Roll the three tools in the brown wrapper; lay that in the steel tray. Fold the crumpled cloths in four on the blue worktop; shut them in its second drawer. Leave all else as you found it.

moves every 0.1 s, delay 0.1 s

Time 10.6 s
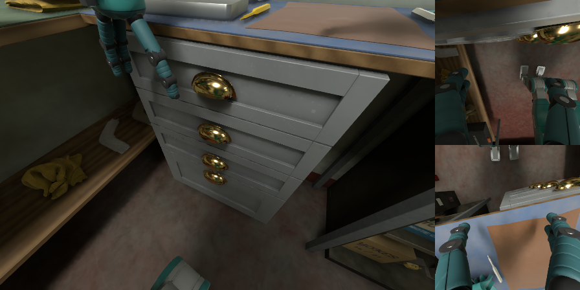C549 R550495302500600500420500560126t500425646i512574647m488574647e604448252 L466532320499600499580500440126t500575645i512426647m488426647e394488315 E537549

hold
E493491
E475467
E450433
E426401
E409379
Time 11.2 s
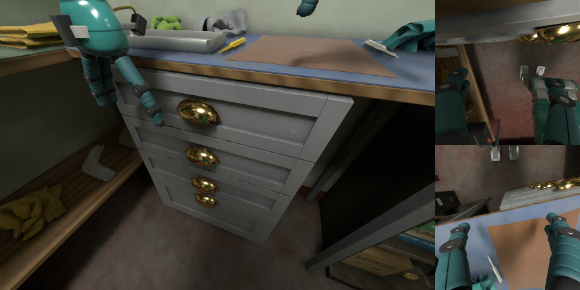C543 R543499305500600500415500553126t500425646i512574647m488574647e601452259 L458536316500600499585500447126t500575645i512426647m488426647e386492305 E529539

E403372
E410381
E428405
E455440
hold
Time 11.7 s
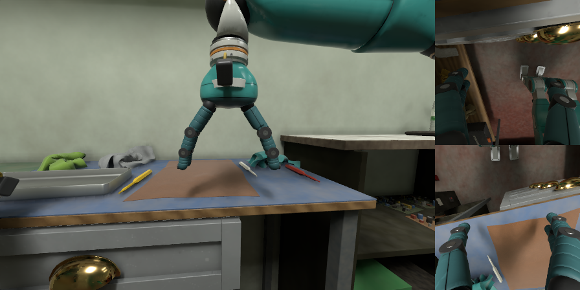C506 R505511314500600500400500509126t500425646i512574647m488574647e577464301 L424548285500600499600500492126t500575645i512426647m488426647e365504242 E503504

hold
hold
hold
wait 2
E501500
E516502
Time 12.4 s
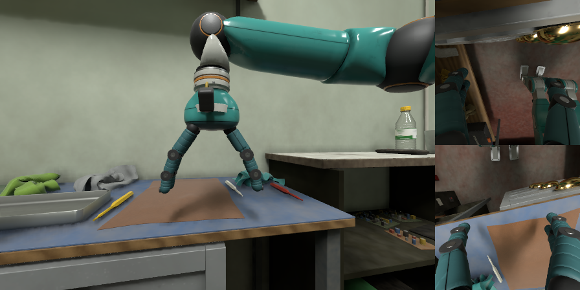C500 R497514313500600500400500501126t500425646i512574647m488574647e571467305 L419551278500600499600500499126t500575645i512426647m488426647e364507231 E500500

E545507
E578513
E602517
E607518
E592515
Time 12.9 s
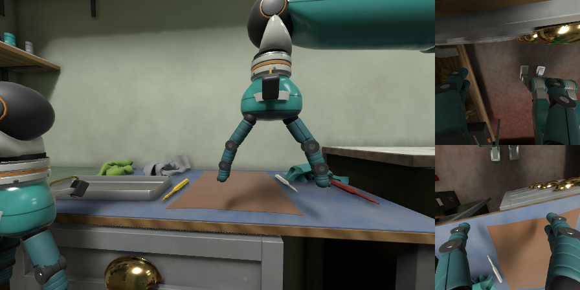C502 R521514312500600500404500527126t500425646i512574647m488574647e589468286 L436551299500600499596500473126t500575645i512426647m488426647e370507268 E519503

E561510
hold
hold
hold
hold
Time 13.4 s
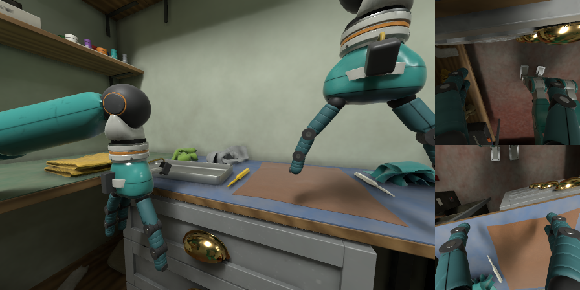C506 R547513302500600500417500556126t500425646i512574647m488574647e604466255 L463550316500600499583500444126t500575645i512426647m488426647e390506307 E534506

hold
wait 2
R500495500e499500500 L500496500e500494501
R500488500e497498500 L501488501e499485501
R500480500501500499500e496491498 L501481501501500499500e499477500
R500474500e495484497 L501475501e498473500
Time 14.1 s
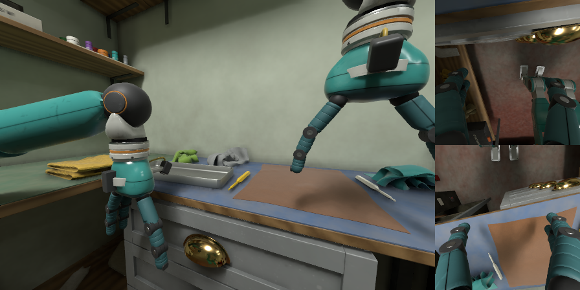C506 R545514302500600501417500556126t500425646i512574647m488574647e601472254 L460552316500600500583500444126t500575645i512426647m488426647e388508308 E534506

R499469500501500500500e494480497 L500470501501500500500e499470501
R500472500e494478495 L500472501501500500500e499472500
R500478500e494479494 L500478500e499476497
R500479499500500499500e493479493 L500479500e499477496
R500476500501500499500e492476492 L500477500e499476496
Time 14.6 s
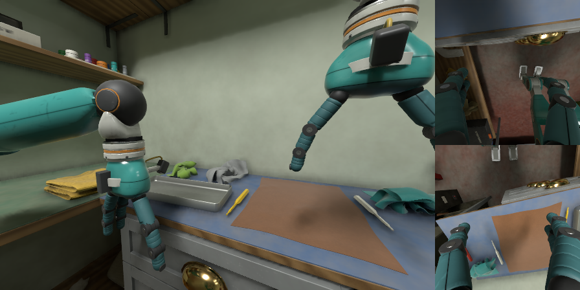C505 R545510299501600502417499556126t500425646i512574647m488574647e598471249 L461548313501600501583500444126t500575645i512426647m488426647e388504305 E534506

R500478500e492477490 L500478500e500478495
R499480500e490479489 L500480500500500500500e500480494
R500482500e488480489 L500481500e500481493
R500487500499500501500e486485487 L499485498e501484492
R500496500498500501500e486492488 L498493498498500501500e501490491
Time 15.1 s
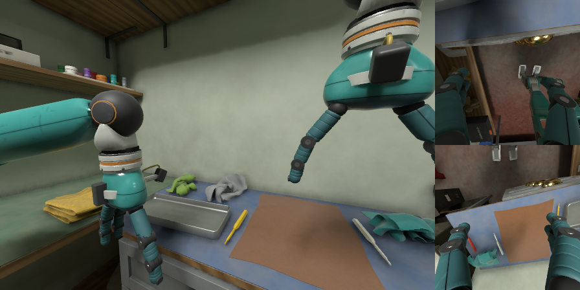C505 R545515296501600502418500557126t500425646i512574647m488574647e592476241 L461553311501600501582500443126t500575645i512426647m488426647e388509300 E534506

R500504500498500501500e491502494 L498501498
Re498507499 L499504499499500501500
hold
R501495501
hold
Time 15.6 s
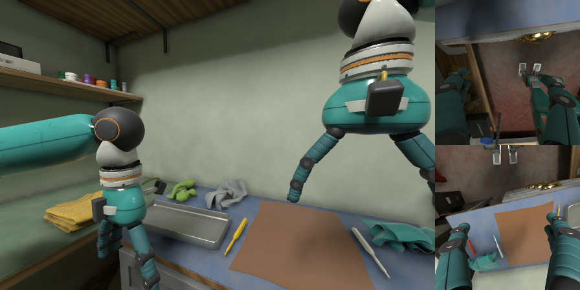C505 R544522299500600500417500556126t500425646i512574647m488574647e588481241 L460559313499600499583500444126t500575645i512426647m488426647e387513300 E534506

Rt500505500i500495500m500495500 L500498500500501500500t500495500i500505500m500505500
R502499500t500512500i500488500m500488500 L502496500500504500500t500488500i500512500m500512500e501494504
R504500499t500511500i500489500m500489500e504493497 L504494501500507500500t500488500i500512500m500512500e502488507
R506501498t500510499i500490499m500490499e506491495 L507490501500512500500t500490500i500511500m500511500e504484510
R507501498t500507499i500489499m500489499e506493495 L509486501500516500500t500493500i500511500m500511500e506485511
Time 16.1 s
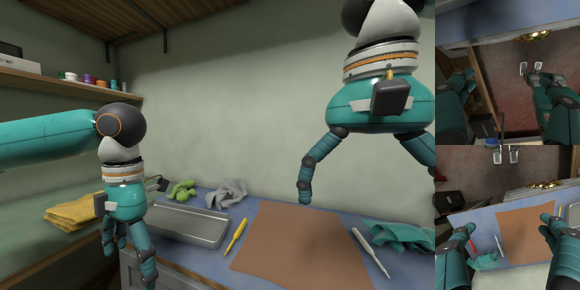C505 R545522298500600500417500556106t500438646i512560647m488560647e589479240 L461557313499600499576500435105t500562646i512440647m488440647e389509303 E534506

R508502498t500506500i500489500m500489500e506497495 L509485502501517500500t500495500i500511500m500511500e507484512
R508502499t500506500i500488500m500488500 L510486502500517499500t500495500i500511500m500511500e507482512
R508502499t500507500i500487500m500487500 L510486502500517499500t500494500i500511500m500511500e507486510
R508502498t500508500i500488500m500488500 L509486502500517500500t500492500i500511500m500511500
R508502498t500508500i500495500m500495500 L509486502500518500500t500491500i500504500m500504500
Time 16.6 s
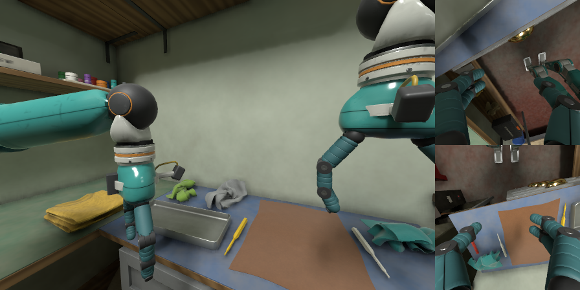C505 R549524298500600500417500556080t500447645i512544646m488544646e591479238 L466550314500600500554500416082t500554646i512455647m488455647e392502308 E534506

R508503498t500508500i500496500m500496500 L509486501500518500500t500491500i500505500m500505500e509489509
R508502498t500509500 L509486501500517500500t500491500e508483509
R508502498t500501500i500496500m500496500 L510487502500517500500t500503500i500501500m500501500e508487508
R508502498t500513498i500487498m500487498 L510489501500517499500t500492499i500510499m500510499e510495507
R508503498t500504500i500497500m500497500 L510492500500517500500t500496500i500502500m500502500e510499507
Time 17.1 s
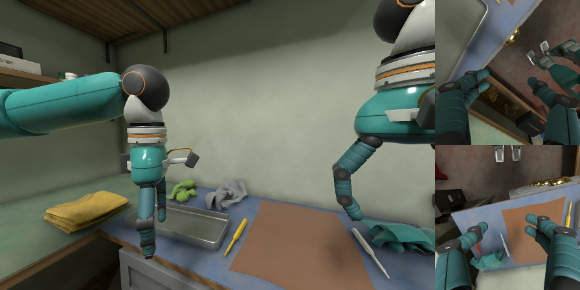C505 R554525297500600500417500556063t500457646i512537646m488537646e594480235 L471543315500600500524500403068t500545646i512461647m488461647e397497312 E534506

R508502498t500515498i500492499m500492499 L511493500501517500500e511494507
R508500499t500498501i500507501m500507501 L512493500501518500500t500499500i500497500m500497500e510489507
R508503498 L512497499500518500500e511494506
R508504498t500493501 L512498499499517500500e512501506
R508502498 L512496499500517500500
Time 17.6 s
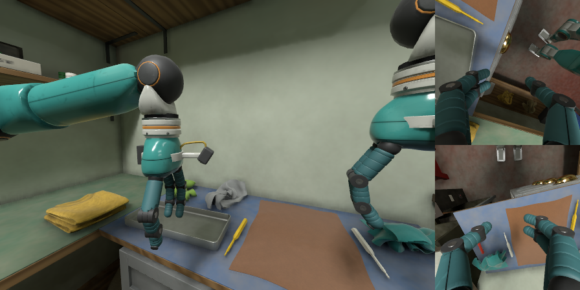C505 R559527296500600500417500556058t500462646i512537647m488537647e597481233 L478540315500600500488500401060t500539646i512462647m488462647e404494317 E534506

R508503498i500501500m500501500 L511497499500517500500
R509501498 L512497499500517500500e511495505
R508502498 L512497499500517500500e510489506
R508503499 L512496499500518500500
R508504498 L511497499500518500500
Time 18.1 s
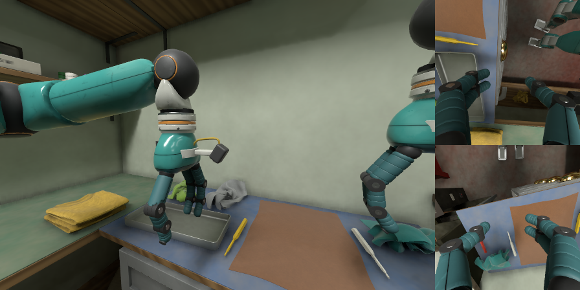C505 R563529295500600500417500556060t500461646i512538647m488538647e599482230 L484539314500600500456500410060t500539646i512462647m488462647e411492320 E534506

R508502498 L511497499501517500500
R508502498 L511497499500517500500
R508503498 L512497499500517500500
R508503498 L512497499500517500500e511493504
R508502498 L512497500500517500500e510488504
